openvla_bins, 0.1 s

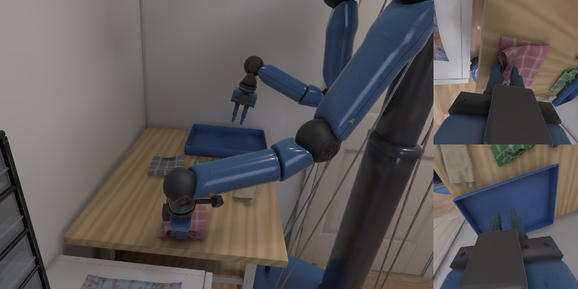R 87 -103 1177, -24 87 43, -96 -29 5, 24. L -94 231 780, -7 64 76, -1 -77 64, 24. Base. Camera 583, 6 -90 -44

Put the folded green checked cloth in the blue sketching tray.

128 128 128 128 128 128 65 128 129 125 123 128 128 66 128 128 128
